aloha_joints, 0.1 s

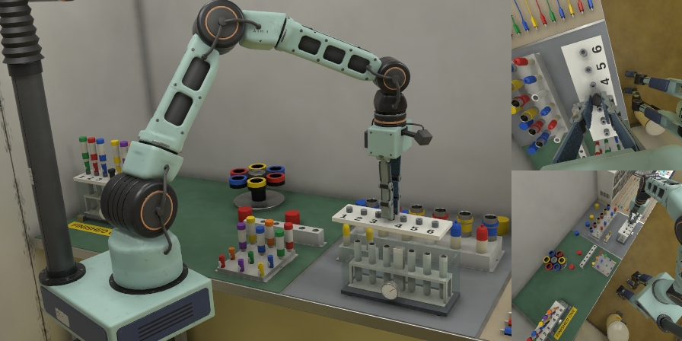R joints -4 32 -37 90 21 65 37, 513 -197 1070, -1 1 -100, -96 -27 1, 20. Torso joints 408. Base. Camera -589 -1055 1640, 62 72 -32, 74 -67 -7
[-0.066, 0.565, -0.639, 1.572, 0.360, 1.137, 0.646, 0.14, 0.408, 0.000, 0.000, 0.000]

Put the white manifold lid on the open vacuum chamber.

[-0.027, 0.603, -0.628, 1.555, 0.377, 1.114, 0.616, 0.08, 0.408, 0.000, 0.000, 0.000]
